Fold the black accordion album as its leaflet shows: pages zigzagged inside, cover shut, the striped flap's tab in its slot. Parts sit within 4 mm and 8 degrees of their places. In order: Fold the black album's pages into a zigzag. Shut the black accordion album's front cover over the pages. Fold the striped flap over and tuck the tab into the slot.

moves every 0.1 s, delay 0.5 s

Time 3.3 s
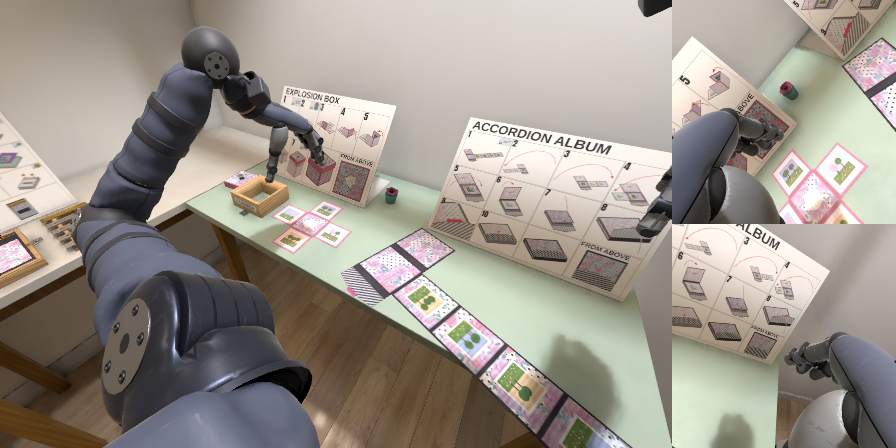C540 R586539306500600500579500561096t515488623i521606624m504606625r487607622l472604602e603517223 L481563369500600500421500439096t515512623i521394624m504394625r487393622l472396602e409569330 E553540

hold
E491501
E469505
E437510
E404515
E378519
E361521
E358522
E367520
E389517
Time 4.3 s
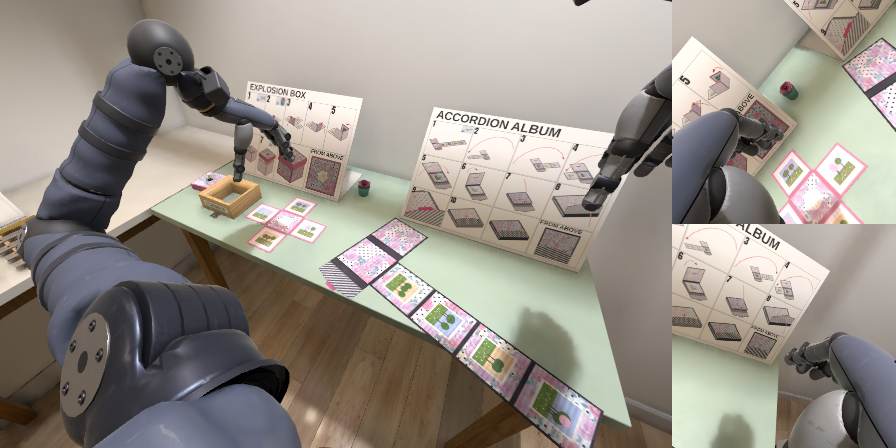C541 R573538319500600500569500573096t515488623i521606624m504606625r487607622l472604602e603517240 L459563364500600500431500427096t515512623i521394624m504394625r487393622l472396602e394569314 E544542

E421512
hold
hold
hold
hold
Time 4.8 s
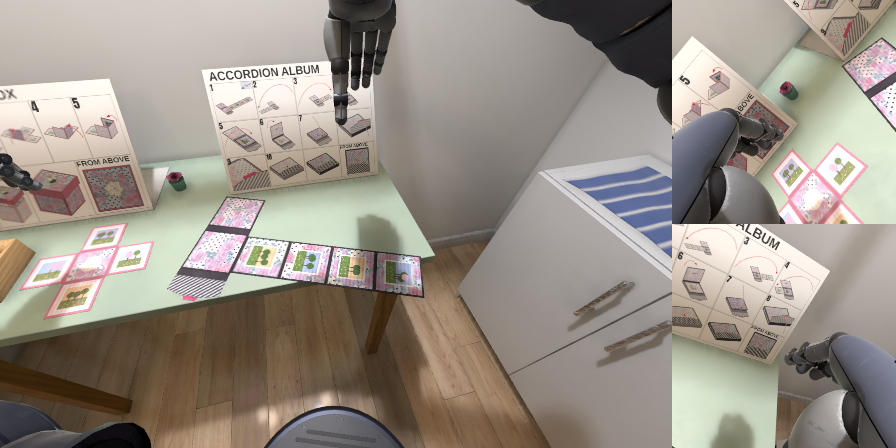C548 R496536345500600500504500600096t515488623i521606624m504606625r487607622l472604602e571514306 L380560304500600500496500400096t515512623i521394624m504394625r487393622l472396602e365567224 E502548

hold
hold
hold
B500500502
B500500512
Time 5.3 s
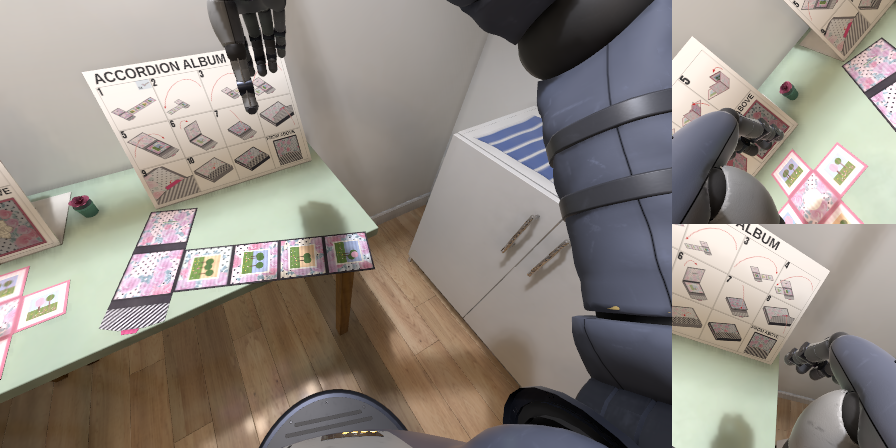C550 R473536342500600500483500599096t515488623i521606624m504606625r487607622l472604602e554514319 L367560278500600500517500401096t515512623i521394624m504394625r487393622l472396602e369566196 E490550

B500500527
L499500498 B500500543
B500500556
R498500499 B500500565
L500500499 B500500570
L500500499 B500500571
R500499499 B500500568
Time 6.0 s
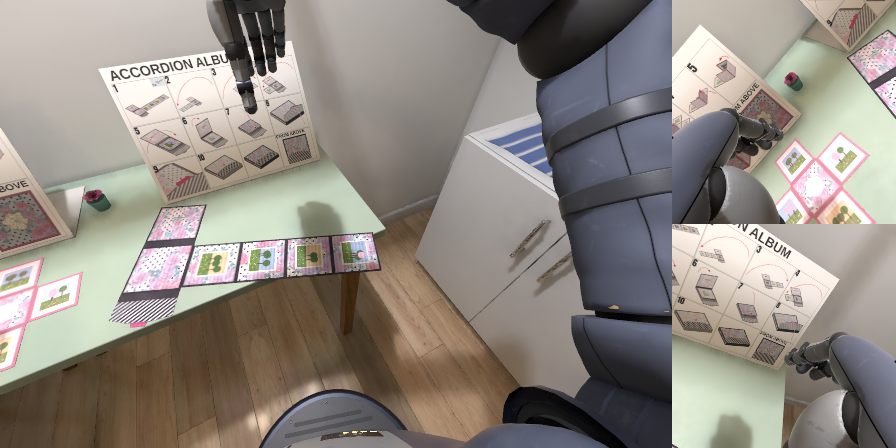C550 R472536342500600500483500599096t515488623i521606624m504606625r487607622l472604602e555514318 L367560278500600500517500401096t515512623i521394624m504394625r487393622l472396602e369566198 E490550

B500500561
B500500552
R502500501 L501499501 B500500539
B500500523
hold
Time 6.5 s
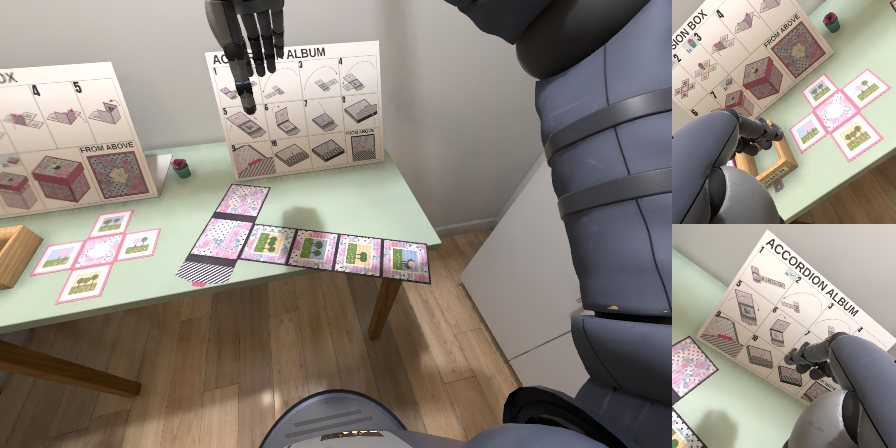C550 R472536342500600500483500598096t515488623i521606624m504606625r487607622l472604602e556514318 L367560277500600500517500401096t515512623i521394624m504394625r487393622l472396602e369566200 E490550

R502500501 L502500502
hold
R501500500
hold
hold
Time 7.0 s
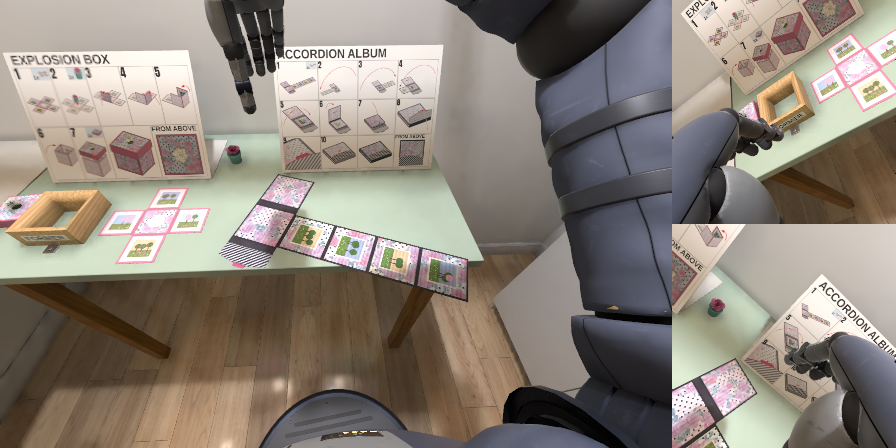C550 R472536342500600500483500599096t515488623i521606624m504606625r487607622l472604602e554514319 L367560277500600500517500401096t515512623i521394624m504394625r487393622l472396602e370566197 E490550

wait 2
Li499500500m500510500r500504501
Li497500500m500534493r500524499l501512505
Li495500500m501555471r501558481l505543504
Li495500500m502550457r502560455l507563481
Lm502528461r502539451l505551456
Lm501508479r502512467l503523458
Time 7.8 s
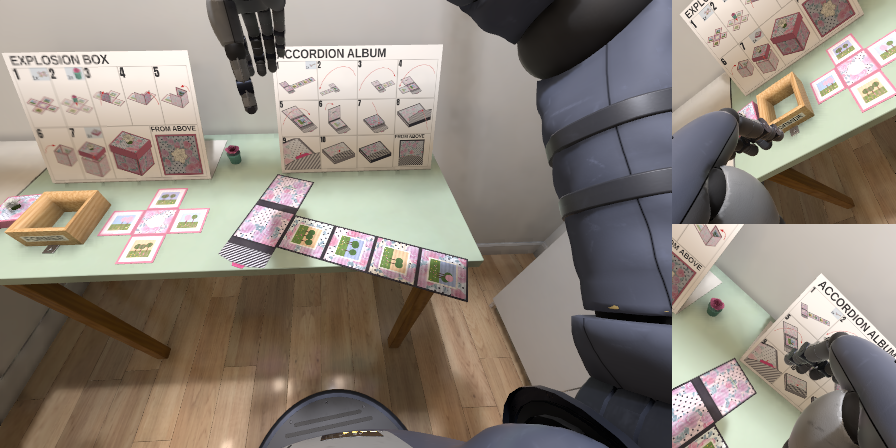C550 R473536342500600500483500599096t515488623i521606624m504606625r487607622l472604602e554514319 L367560278500600500517500401096t515512623i521394624m504394625r487393622l472396602e369566196 E490550

Lm501503492
Lm500500495l500498493
Lm500500496r500499495l500499495
Rm500499500
Ri498500500m500488501r500494501l500499500
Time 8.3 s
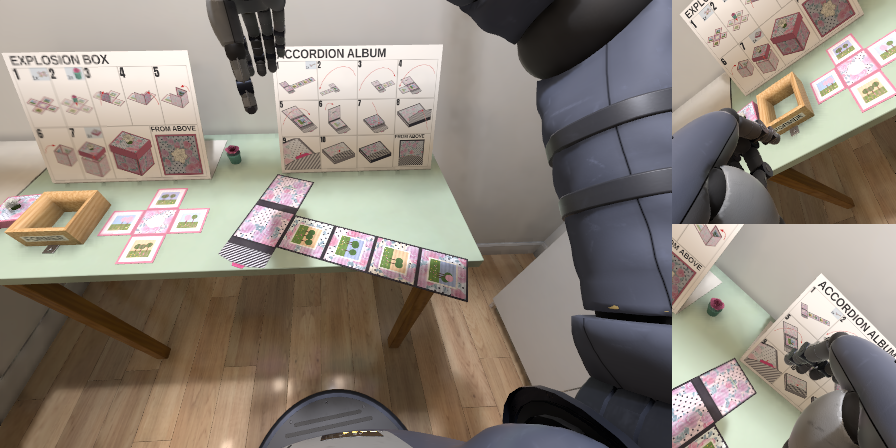C550 R473536342500600500483500599096t515488623i521606624m504606625r487607622l472604602e554514319 L367560278500600500517500401072t515512623i516395624m506455585r489459582l478459586e369566196 E490550

Ri496500500m500457488r500467498l502482507
Ri495500500m502442464r502438474l505451500
Rm502455454r502444453l507437475
Ri498500500m502479465r503468451l505455455
Rl503483458
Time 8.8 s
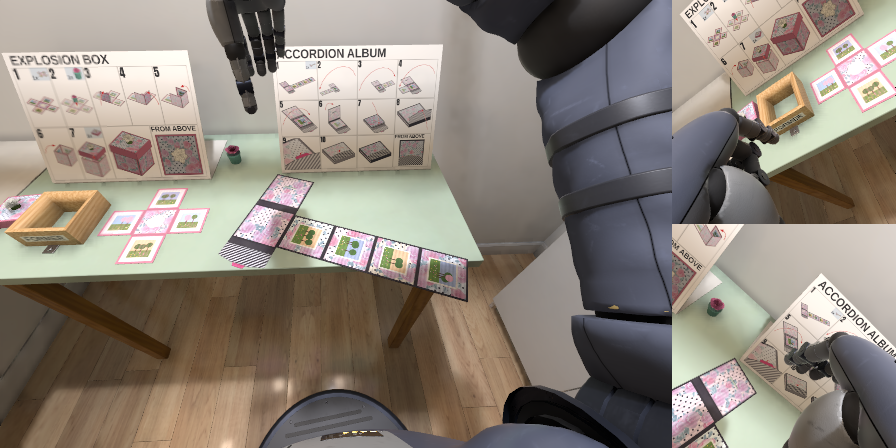C550 R473536342500600500483500599096t515488623i521606624m504606625r487607622l472604602e554514319 L367560278500600500517500401072t515512623i515395624m506456575r490460567l478461560e369566196 E490550

Rm500498493r500499491l500499479
Rm500500495r501500498l501500496
Rr501500498l501500498
hold
Rr500500498l500501498
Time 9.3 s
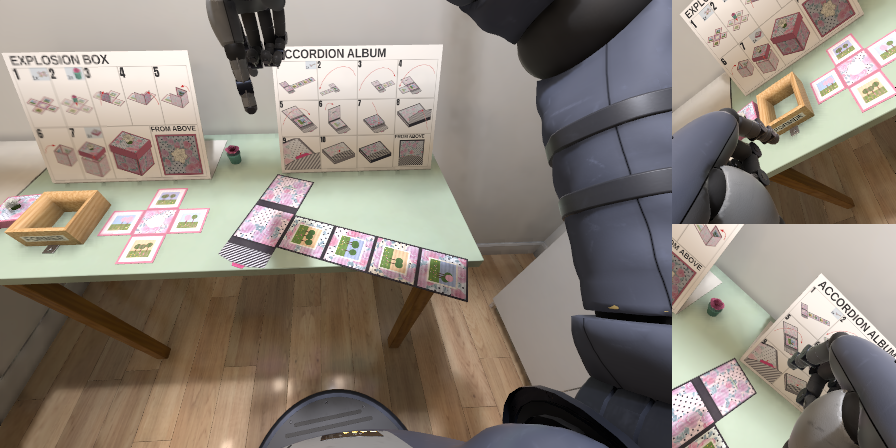C550 R473536342500600500483500599071t515488623i516604624m506545582r490540579l478539582e554514319 L367560278500600500517500401072t515512623i515395624m506456575r490460566l479461560e369566196 E490550

Rr500500498 Le499504505
Le499508507
Rr500501499 Le498509511
Le498510512
Le498510512
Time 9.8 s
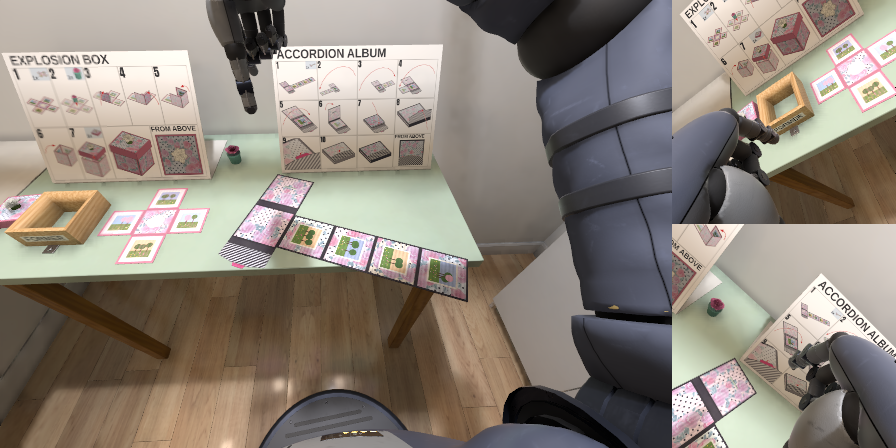C550 R473536342500600500483500599072t515488623i516605624m506544574r491539568l479538560e554514319 L367560278500600500517500401072t515512623i515395624m506456575r490460566l479461560e369566196 E490550

Le499508511
Le499509512
Le499509512
Rt500502500i500499500 Lt500498500i500504501e500509510
R503501499499501501500t500510501i500491501 L501504501500501500500t500490501i500516501
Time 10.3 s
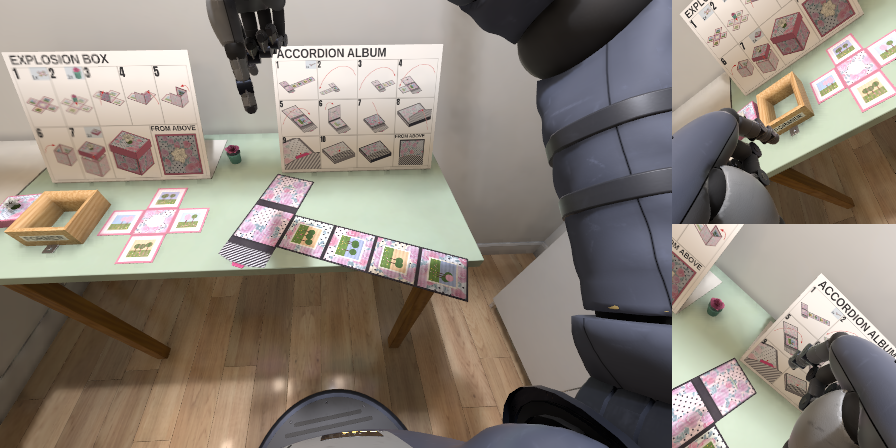C550 R473535342500600500483500599072t515488623i516605624m506544574r491540567l479539560e554514319 L367560278500600500517500401072t515512623i515395624m506456575r490460566l479461560e369570201 E490550

R507504498499503501500t500513501i500488501e509498499 L502509502500503500500t500487501i500517497
R514509496497506503500t500513499i499484496e516496497 L504518503500506500500t500487499i500514494
R521512494496509504500t500512493i500486489e524495496 L506527504500509500500t500488493i501513483
R527516492494512505500t500513485i500486483e530496495 L507536506500512500500t500487485i501511486
R532519491493515506500t501511485i501491487e533502497 L508542507500514500500t501489484i500503492
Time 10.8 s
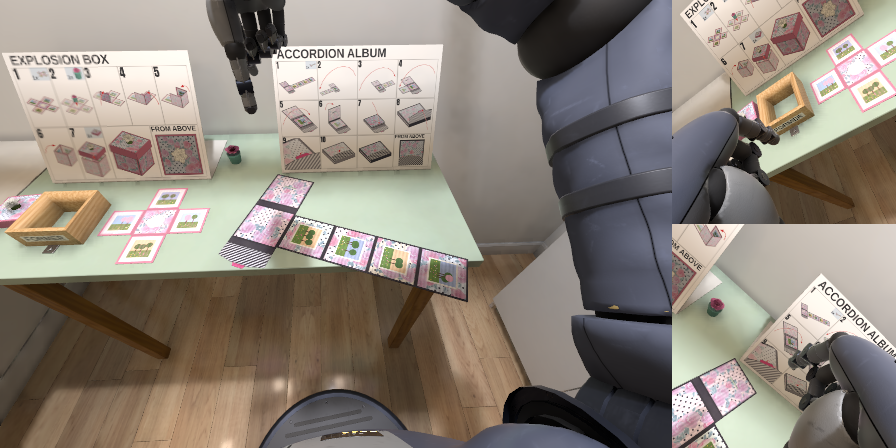C550 R473536342500600500483500599069t515489623i516604624m506544574r491540567l479539560e554514319 L368560278500600500517500401069t515511623i515397624m506456575r490460566l479461560e368575207 E490550

R534521490493516507500t500505491i500497493 L509546508500515500500t500495491i500501497
R534522489493515507500i500501500 L510547508501515500500t500499498i500499499
R534521489492515507500t500507498i501496499m500500499r499500498l500500498 L511544509501515500500t500495500i501505498m500500498r500500499l500500499
R534521489492516507500t500503498i500498500m501500500r499500500l500500499 L512540511500515500500t500498499i500501500m500500499r500500499l501500500e509511493
R534521489492516506500t500504499i500495498m500500499r500500499 L516532516500515500500t500494499i501506499m500500499r500500499l500500499
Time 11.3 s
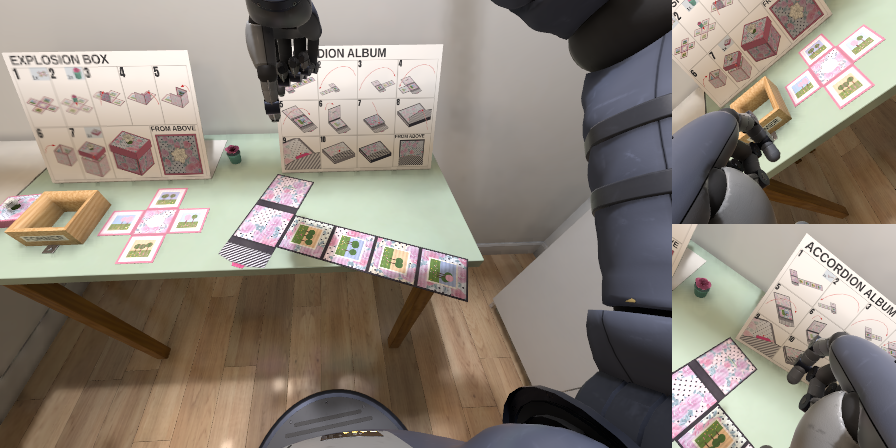C550 R483542339492599493499507600035t515512614i516579611m506544574r491540567l479539560e564512318 L370574280500600500501500400034t516488614i516423609m506457575r490460566l479461560e372583204 E490550

R534521489492515506500t500499499i500501500 L522524521500515500500t500501499i500499500m500500501r500500501l500500501e498502508
R534521490493515507500m500500501r500500501l500500501 L527513526501515500500e492497518
R535522490493516507500m500500501r500500501 L532505531501515500500t500501499e486489523
R535522489492516506500 L535501533501515500500t500500499e481478526
R534521488492515506500 L535499534501515500500e479470529
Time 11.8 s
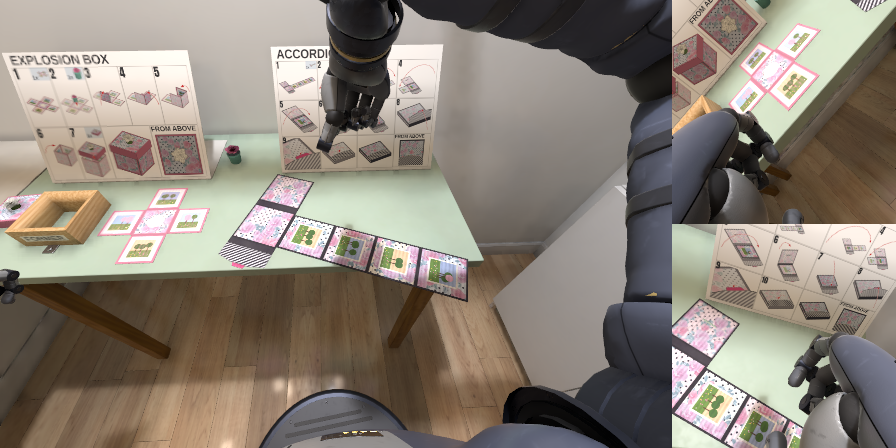C550 R500554333475596485526522594026t516519607i516575608m506544574r490540566l479539559e583519317 L376598286500600499473500404027t516483608i516425607m506456573r490460566l479461559e379594200 E490550

R531520489493514506500 L532499531501514500500e481469529
R528518491494513506500 L529499528501513499500e487477532
R526517491494512505500 L527499527501512499500
R527517490494512505500 L527498528501512499500
R528518490493513506500 L530499529501512499500
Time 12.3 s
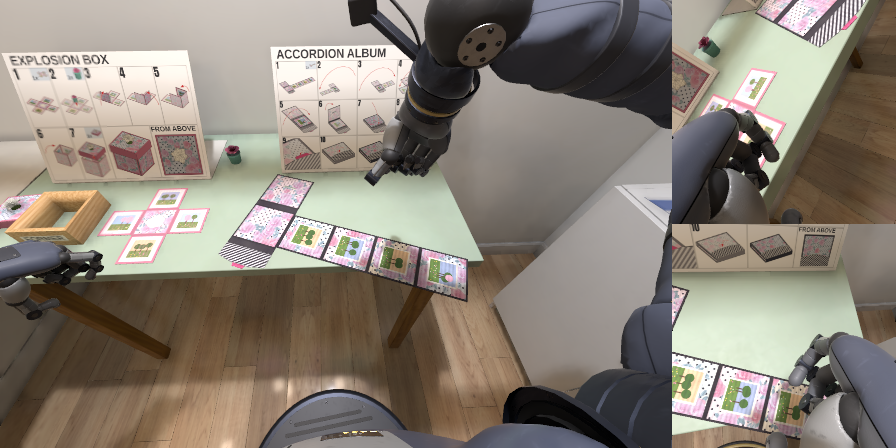C550 R518565327458589482548539579027t516518607i516576607m506544574r490540566l478539560e603530310 L392603301500600500446500416027t516482607i516424607m506456574r490460567l478461560e373588209 E490550

R531520490493514507500 L533499531500513500500
R533521489493515507500 L534498533500514500500
R534521488493515506500 L535498534501515500500
R533521488492515506500 L535499534501515500500
R533521488492516507500 L535500534501515500500
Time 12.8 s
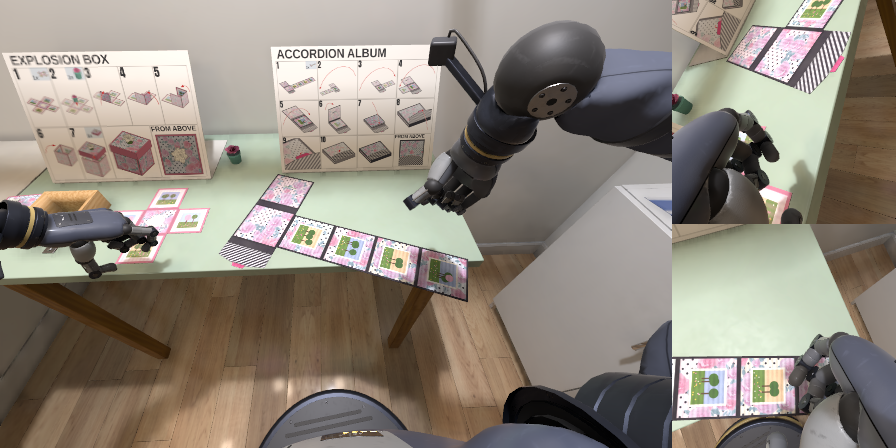C550 R533575321444581484560553560027t516518607i516576607m506544574r490540566l478539560e620539297 L408603317500600500427500431027t516482607i516424607m506456574r490460567l478461560e367580228 E490550

R533521488493516507500 L535500534500515500500
R533521488493515507500 L535500533500515500500
R533522488493515507500 L534501533501515500500
R531522488493516507500 L534503533501515500500
R529522488493515507500 L533506533501515499500
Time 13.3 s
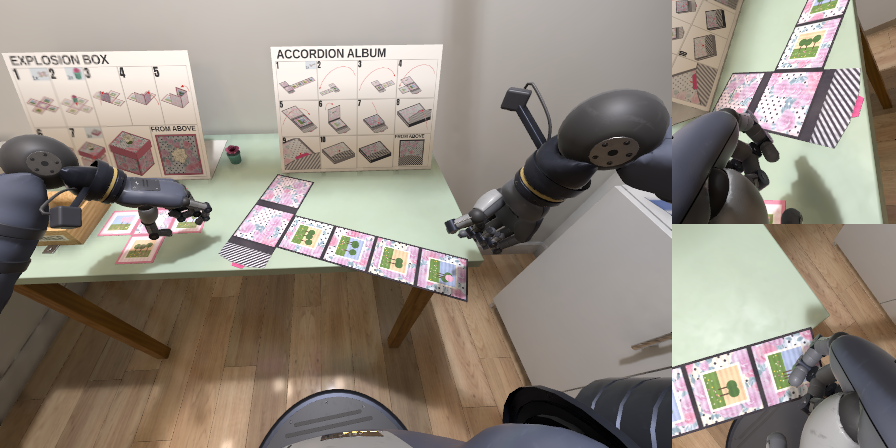C550 R550586316431571492566568533027t516518607i516576607m506544574r490540566l478539560e634548273 L426603335500600500412500453027t516482607i516424607m506456574r490460567l478461560e378589258 E490550

R524524491495514508500 L532510534501515499500
R517526494497513510500 L532512533501514499500
R508529497499511512500 L529512530501513499500
R500531499501510513500 L524511526501511499500
R496529500502509513500 L517508519501508499500
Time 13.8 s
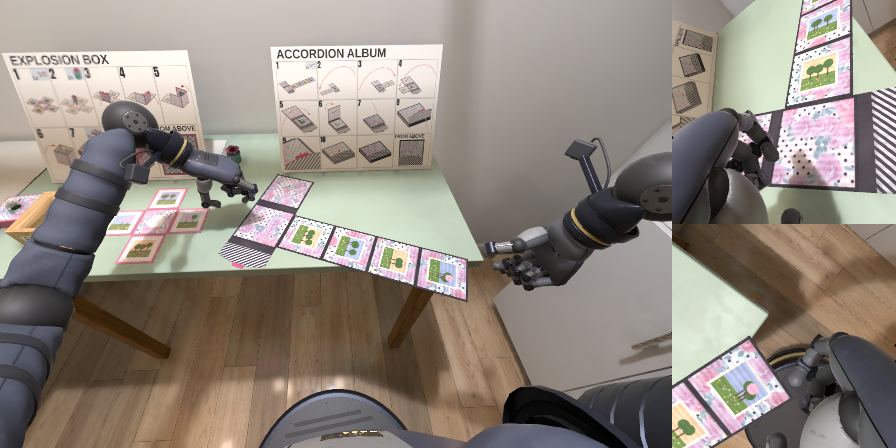C550 R567598310421561505561579504027t516518607i516576607m506544574r490540566l478539560e638552244 L445604353500600499402500481027t516482607i516424607m506456574r490460567l478461560e396587282 E490550

R495525501503508512500 L511505512501505499500
R495518501502506508500e499511494 L505503506501503500500e508495504
R497512500501504505500 Le503497502
R499506500501502503500 L500499501500500500500
Re500500498 L500499500
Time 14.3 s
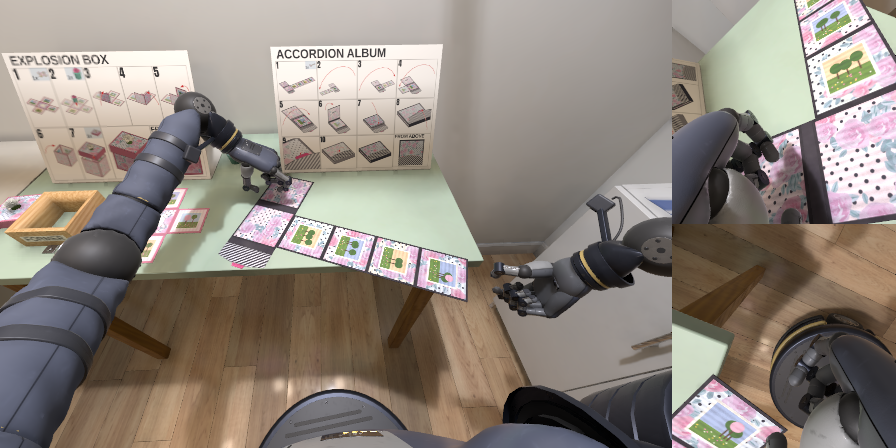C550 R572612308412542521541591490027t516518607i516576607m506544574r490540566l478539560e636551229 L460610369502600499400502505027t516482607i516424607m506456574r490460567l478461560e417579299 E490550

hold
hold
hold
hold
R488500504500500502500t501505500i500495500 L499508500
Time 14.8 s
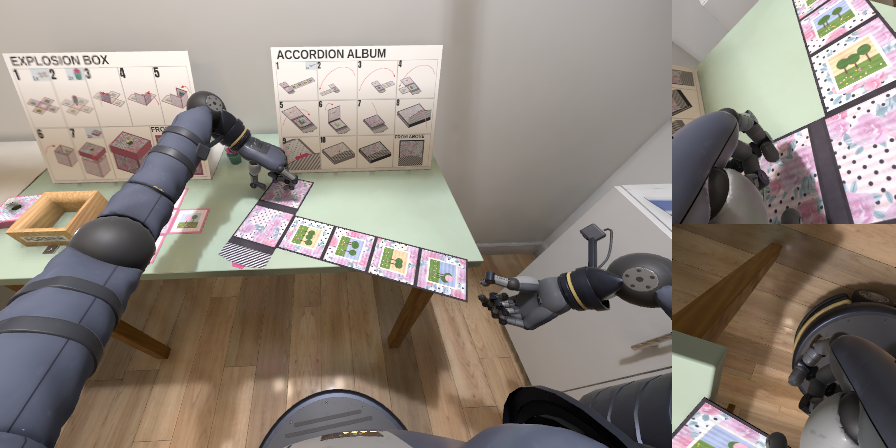C550 R571620309410531530529595490027t516518607i516576607m506544574r490540566l478539560e636553227 L463611372503600500400503509027t516482607i516424607m506456574r490460567l478461560e423575302 E490550

R478499507501499503500 L498516501
R477500508501499504500 L498517502
R482500507501500504500i500495500 L499513501
R486500504501500504500t500501500i501495500 L500509499
R490500502501500503500t500501500i501495500 L500507499
R495499502t499496500i500495500
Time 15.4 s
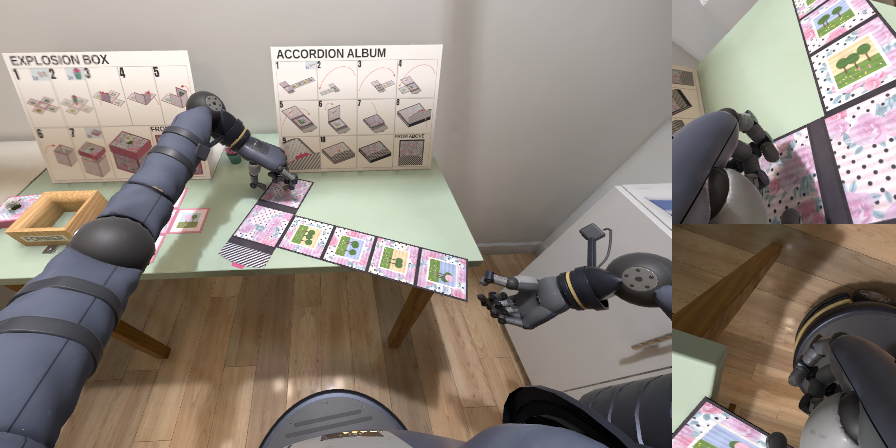C550 R569619310409530530528596491026t516518606i516575608m506544574r490540566l478539560e636554228 L462612372503600500400503509027t516482607i516424607m506456574r490460567l478461560e423576302 E490550

R498498502i500495500
R499498501i500495500 Lt501501500
R500498501i501495500e500504495
R500498501i500495500e500504496
R500497501i500495500
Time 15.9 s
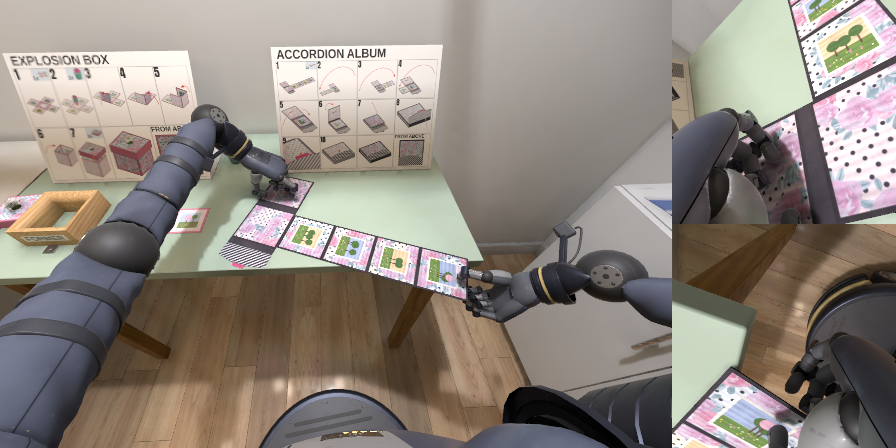C550 R559619313407523530522597493017t517523607i517567608m506544574r490540566l478539560e638554237 L462618372503600500400503509027t515482606i516424607m506456574r490460567l478461560e423578302 E490550

R499498500i500495500
R499498501i500495500
Ri500495500 Lt502502501
hold
Rt501504499i501498498m500500499r500500499l501500499
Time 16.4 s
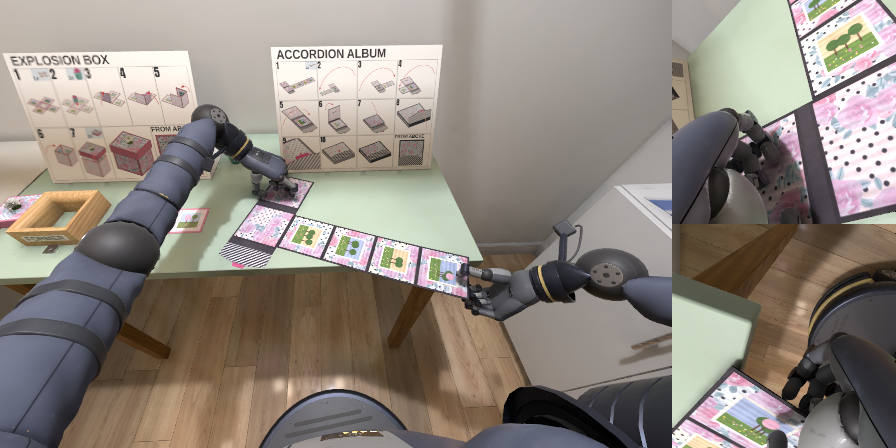C550 R559618313407522530521597493018t516519607i518560608m506543574r490540566l478539560e637555236 L462618372502600501400502509027t516482606i516424607m506456574r490460567l478461560e423578302 E490550

Rt501507499i501496497m500500497r500500497l501500497
Rt501510498i501493496
Rm500500497r500500497l501500497
Rt501506499i501494498m500500497r500500497l501500497
Rt500504502i499503503m500500503r500500503l500500503
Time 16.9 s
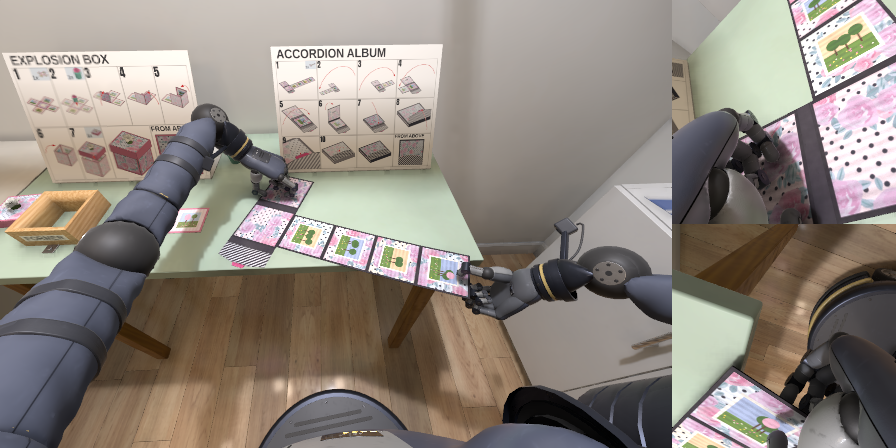C550 R559617313407523530521597493014t516519607i519554608m506543574r490540566l478539560e637554236 L462617372502600501400502509027t516482606i516424607m506456574r490460567l478461560e423578302 E490550

Rt500500501i499501502
Rt500502499i500499500m500500502r500501502l500500502
Rt501504497i501494496m500500497r500500497l500500498
Rt501507498i501496497r500500497l501500497
Rt501507498i501494497m500500497r500500497
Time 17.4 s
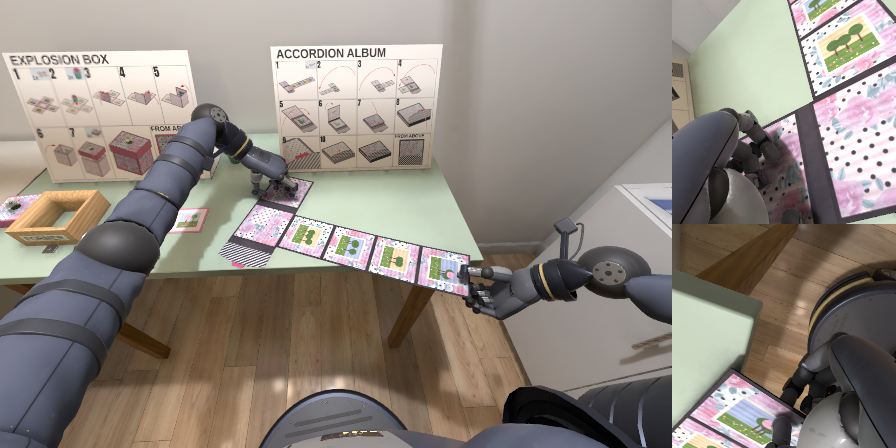C550 R559617313407523530521597493000t517530605i520547604m506543570r490540562l479539556e637554236 L462617372502600501400502509028t516483607i516424607m506456574r490460567l478461560e423578302 E490550

Rm500500497r500500497l501501497
R497493502499500496500 L500506499499500500500
R494479503496500488500i501493495m500500497r500500497
R491470504494500483500m500500497r499500497l500500498 L500507500499500501500
R489468505494500481500l500500498 Lt502500500
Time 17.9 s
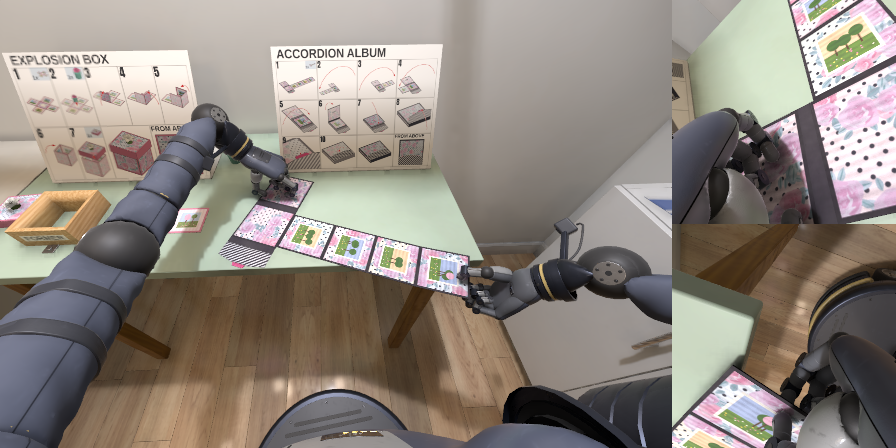C550 R559617313407522530521597493000t518533605i521546605m506544572r490540563l479539557e637555236 L462617372502600501400502509028t516483607i516424607m506456574r490460567l478461560e423578302 E490550

R487468506494500481500m500500497r500501498 L500507500499500501500
R486469507494500481500 L500507499499500501500
R483469508494500482500i501493495m500500497r500501499l500501499 L500506499
R479469509494500482500
R476470510494500481500t500504497r499501499e476480579 Lt501500499
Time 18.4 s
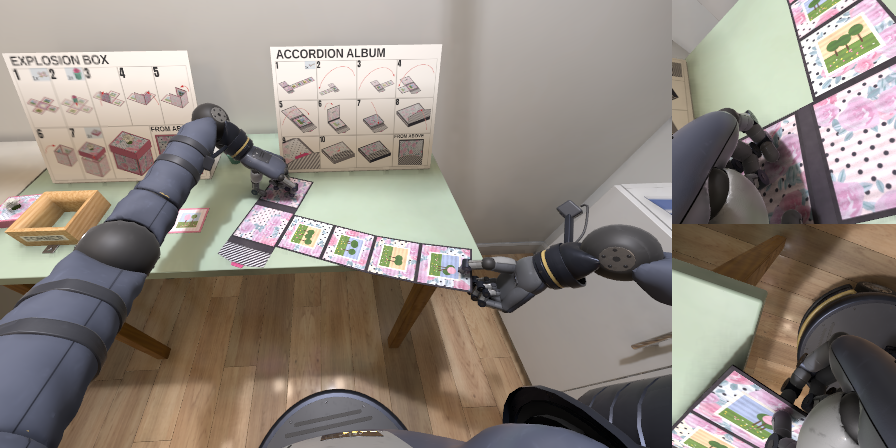C549 R558610313411536528534593488000t518534606i520547607m506546568r491540559l479540554e638553239 L462617373501600501400501509028t516483607i516424607m506456574r490460567l478461560e424577303 E490550

R473473510494500481500m500499498l500501499e467474578 Li499499501
R472476510495500482500e460472570 L500506499500500500500
R473479510494500482500r500502499e454472562 Lt501500500
R472482511494500482500e448468554 Li500499502
R469486511494500482500e444462545
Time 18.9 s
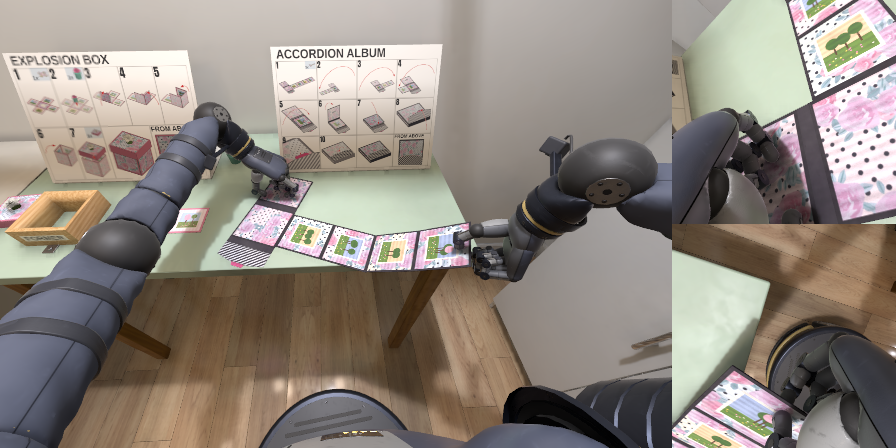C550 R552593315429567523563575479000t518535606i520547606m506546564r490541557l479541552e635550268 L462618373499600500400499509028t516483607i516424607m506456574r490460567l478461560e424577303 E490550

R468489511494500482500e440458535 Li499498502
R467491512494500481500e437457527 L499506500
R468488512495500484500e439460517 Li499497502
R470483511496500488500e447461506 Lt499500500
R473475510497500493500e457460494 Lt499501500i499497503
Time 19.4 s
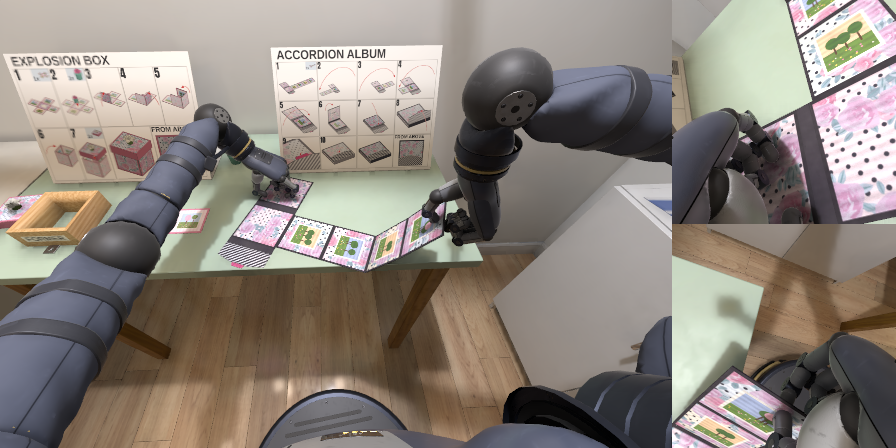C550 R540581319456589514584546472000t518535606i520547606m506545562r490543556l478542551e614536302 L462618372499600501400499509027t517482606i516424607m506456574r490460567l478461560e424578302 E490550

R475467509499500498500e465458484
R476464509501500501500e470459478
R476463509501500502500e471463477 L499506499499500501500
R476463509e471469478 Li499496503
R476463509500500501500e471477482
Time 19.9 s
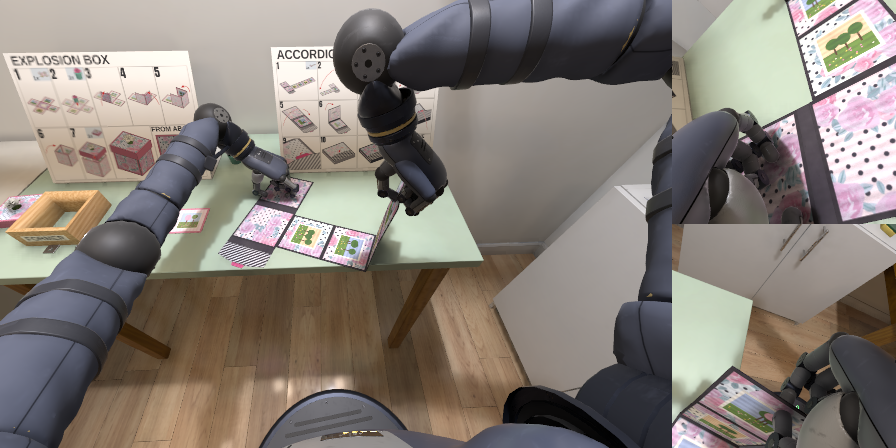C550 R525574324484599505594516469000t518535606i520547606m506545562r490543556l478542551e583513314 L462618372500600501400500509027t517482606i516424607m506456574r490460567l478461560e424578302 E490550

R480462507501500503500e480485487
R487460505502500505500e493490489
R500468501503500507500
R515485496503500509500
R527502490503500511500 L499506498i499496503
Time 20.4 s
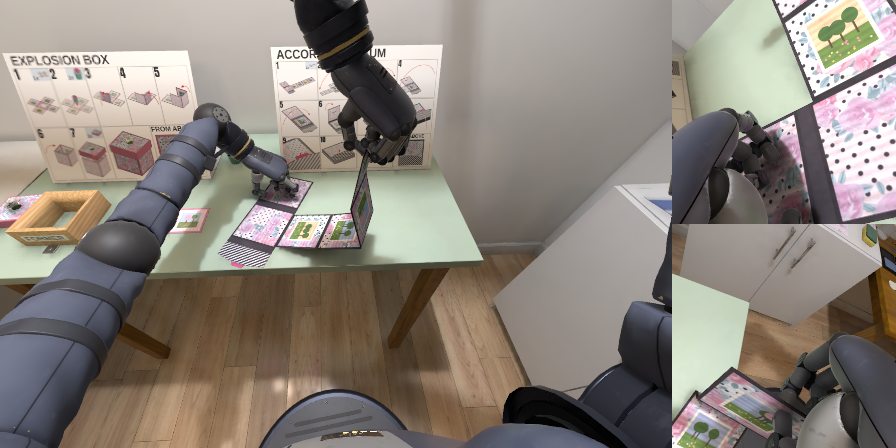C550 R511554329485599504594516469000t518535606i520547607m506545562r490543556l478542551e565493304 L462618372500600500400500509027t516483606i516425607m506456574r490460567l478461560e424578302 E490550

R534514487504500512500 L499506496
R536522485504500511500 L499507495
R534525484503500510500 L498507494
R532527485503500510500 L497507493
R530530485502500509500 L497507493
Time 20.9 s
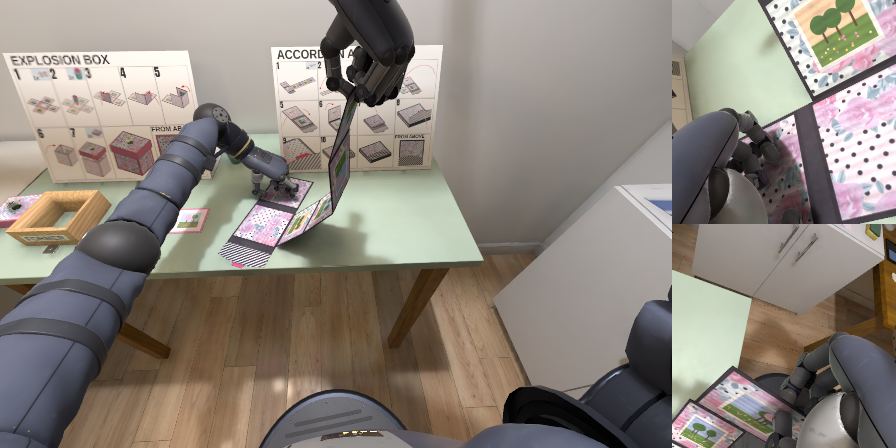C550 R508537330475597508592526470000t518535606i520547607m506545562r490543556l478542551e566488298 L462618372500600500400500509028t516483606i516424607m506456574r490460567l478461560e424578302 E490550

R529532485502500508500 L497507493
R528533486502500508500 L496507493
R526534487503500509500 L496507493i500499502
R524536488503500509500 L497507494
R522538490502500509500
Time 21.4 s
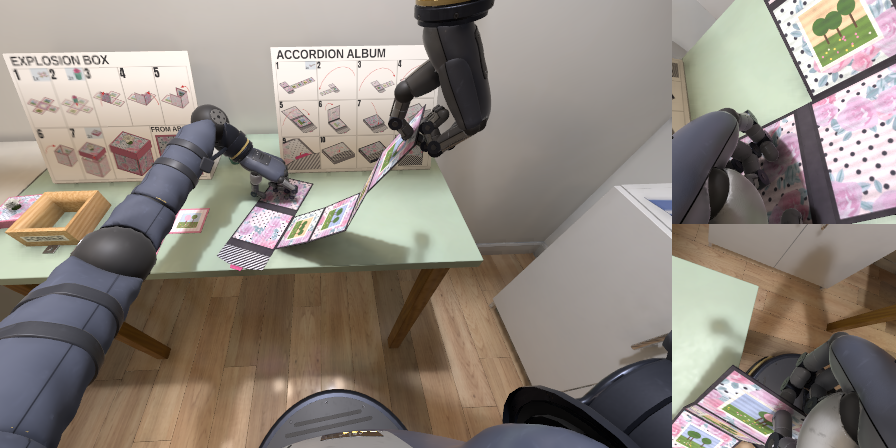C550 R525548322456588515584547473000t518535606i520547607m506545562r490543556l478542551e596496291 L461618370500600501400500509028t516483606i516423608m506456574r490460567l478461560e421580301 E490550

R521539492502500508500 L497507497i500500502
R515530494502500506500 L497507497
R507514497501500503500 Li500501501
R500503499
Li500501501
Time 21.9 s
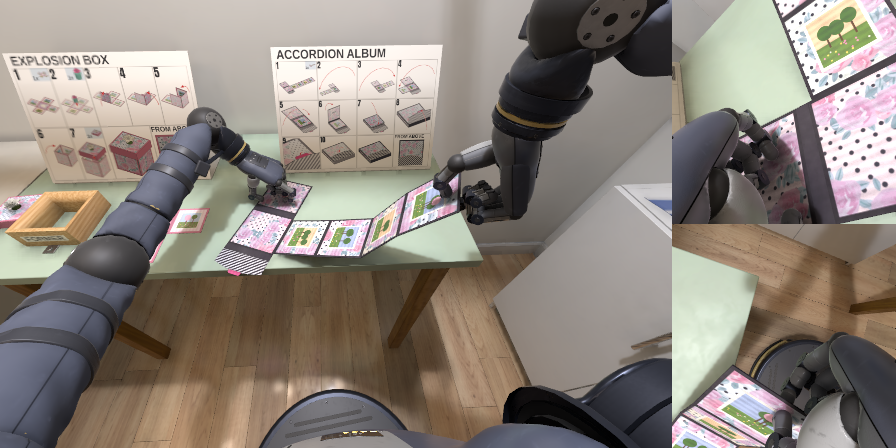C550 R540566314441579519575562476000t518535606i520547607m506545562r490543556l478542551e621516283 L461618368500600501400500509029t516483606i516422608m506456574r490460567l478461560e418582299 E490550

R499500501
Li500502502
R502504500500499501500 Li500502502
R509519499500496506500 Li500502502
R515535498499494510500 Li500503502
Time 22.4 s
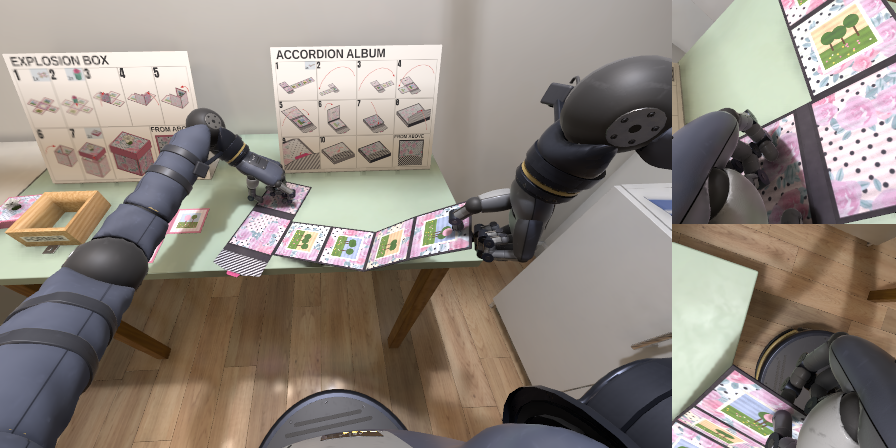C550 R546578312434572521568570478000t518535606i520547607m506545562r490543556l478542551e630534275 L460618367500600500400500509029t516483606i516422608m506456574r490460567l478461560e418583298 E490550

R516542497499493513500
R513542496500493513500 L498507499
R508538497502495511500e505531460 Li500502501
R504532499502498508500
R496522502501500504500 Li500498502
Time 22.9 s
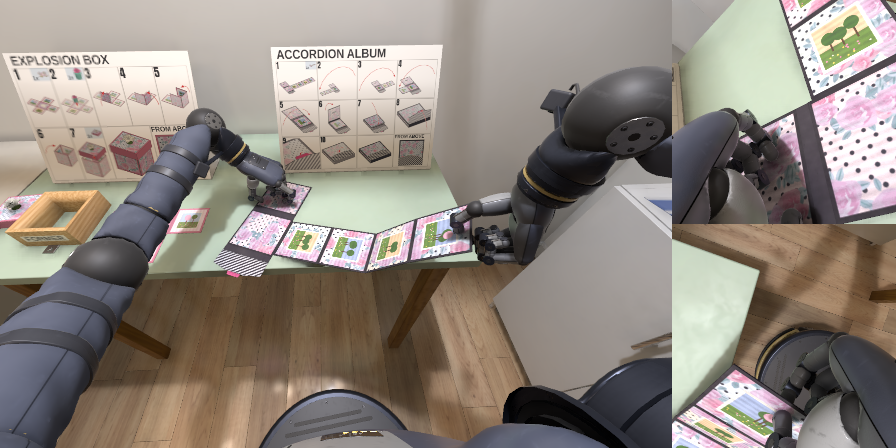C550 R547582311431570519566572479000t518535606i520547607m506545562r490543556l478542551e633539272 L461618367501600500400501509029t516483606i516422608m506456574r490460567l478461560e418583298 E490550

R489510505500501500500
R481500508500501498500 Li500497502
R475494509501502499500
R474492509503503505500 Li499496502
R474491509504503510500 Li499496502
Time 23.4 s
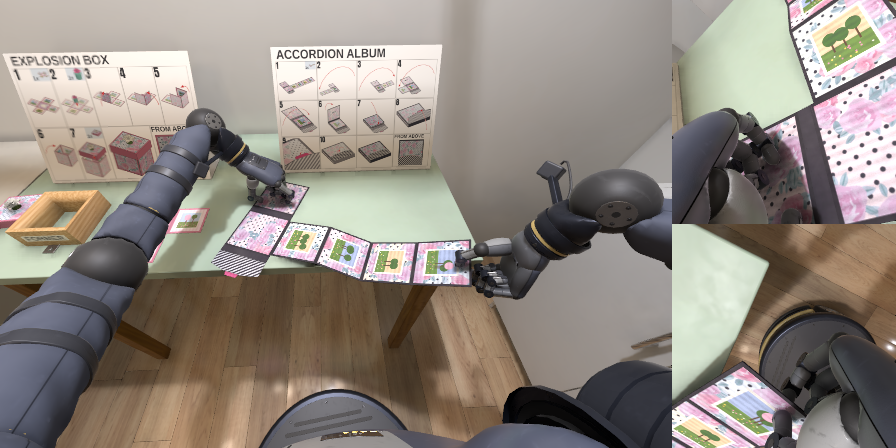C550 R553602309416552512551585486000t518535606i520547607m506545562r490543556l478542551e637560252 L460618367500600500400500509026t516483606i516427607m506456574r490460567l478461560e418583299 E490550

R472487509505504510500t499503498i501492494 Li499495502
R468484511504505508500
R463485512502505504500 Li499494502
R460487514501504500500
R459488514501504498500
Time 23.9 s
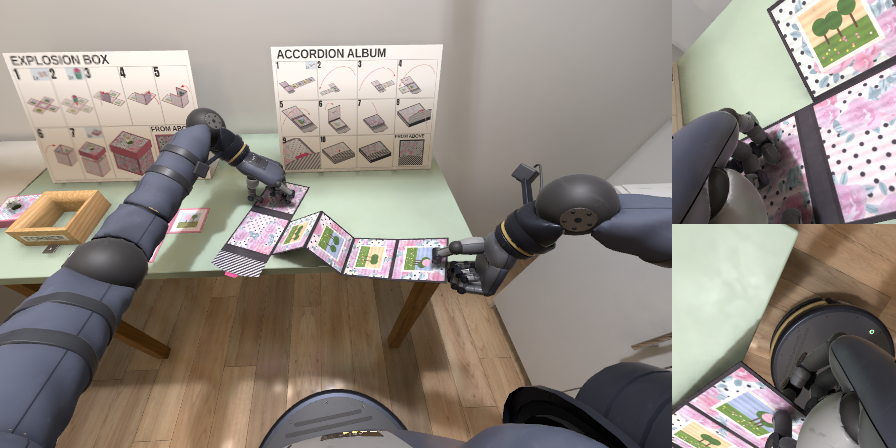C550 R543602313415550516548587486000t518535606i520547607m506545562r490543556l478542551e636553263 L460618367500600500400500509026t516482606i517426607m506456574r490460567l478461560e418583298 E490550

R459489514500503498500 Lt500501501i499494503
R459491514499502497500
R458492515499501497500 Li499494503
R458493515499500497500e453476536
R458493515499500497500e454477530 Lt500502500i499493503
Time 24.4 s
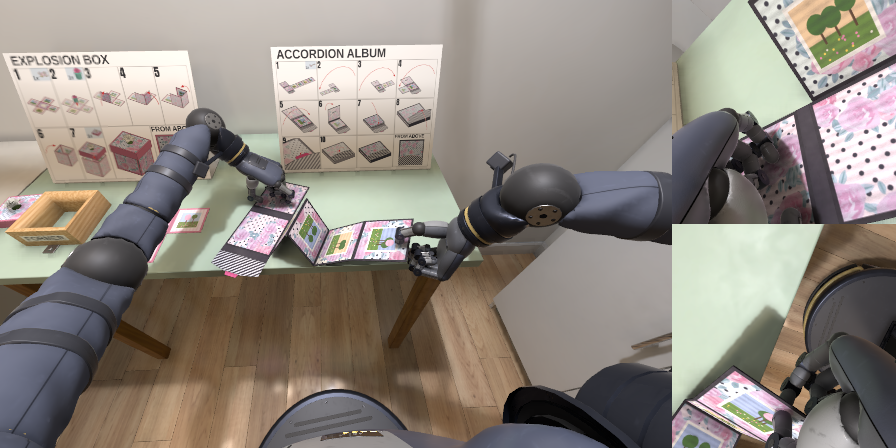C550 R524594319412540525538592488000t518535606i520547607m506545562r490543556l478542551e629541282 L460618367500600500400500509026t516482606i516425607m506456574r490460567l478461560e418583298 E490550

R459493515499500497500
R458494514
R458498515499500498500
R459503515499500496500
R461511515499500495500 Li499493503
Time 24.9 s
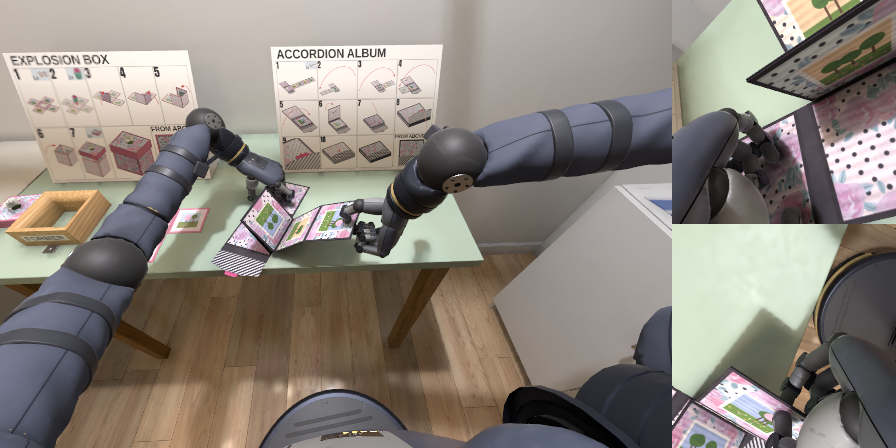C550 R502589326415545528543589486000t518535606i520547606m506545562r490543556l478542551e606526306 L460618367500600500400500509026t516482607i516425607m506456574r490460567l478461560e418583298 E490550

R462517514499500495500e453503514
R466525512498500495500e455508512 Lt500502500
R473527510499500495500
R486517507
R497506503500500499500
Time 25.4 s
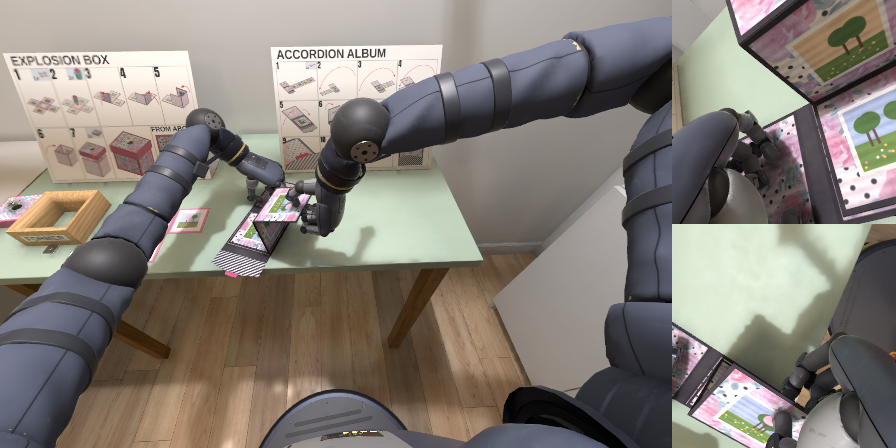C550 R479588334418550527548586484000t517535606i520547607m506545562r490543556l478542551e580521319 L460618367500600500400500509027t516482606i516424607m506456574r490460567l478461560e418583299 E490550

Li499493503
hold
Li499493504
hold
Rt500503499i501493495
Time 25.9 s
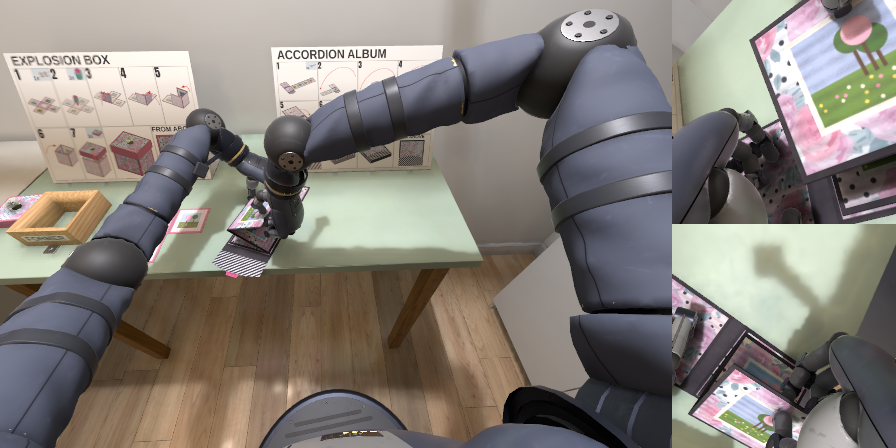C550 R463599339422557525555582482000t517535606i520547607m506545562r490543556l478542551e560525324 L460618367500600500400500509028t516482606i516424607m506456574r490460567l478461560e418583298 E490550

R501502502500499499500t500501499i500497498 Li499495503
R501503502500498497500t500499500i500501500 Lt500499500
R500505502500498496500t500498500i500502501
R499505502501498496500t500496500i500503501
R500504501501498497500t500495501i500504501 Li499495503
